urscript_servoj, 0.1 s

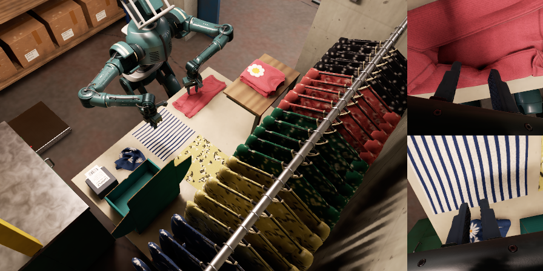R joints 105 74 -100 114 95 -92 -50, 396 -348 150, 1 0 -100, 100 -1 1, 16. L joints 95 20 -103 115 90 -78 67, 344 25 72, 0 1 -100, -46 -89 -1, 40. Torso joints 345. Base. Camera 1178 -892 1501, -33 42 -84, 76 65 3
servoj([1.8263, 1.2982, -1.7381, 1.9893, 1.6546, -1.6094, -0.8748]) # right
rq_move(219) # right
servoj([1.6630, 0.3536, -1.7949, 2.0125, 1.5679, -1.3662, 1.1762]) # left
rq_move(162) # left
set_torso([0.345])
set_base([0.000, 0.000, 0.0000])

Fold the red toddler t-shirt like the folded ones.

servoj([1.8292, 1.3115, -1.7349, 1.9963, 1.6556, -1.6162, -0.8811]) # right
servoj([1.6518, 0.2729, -1.7790, 1.9251, 1.5773, -1.3757, 1.3273]) # left
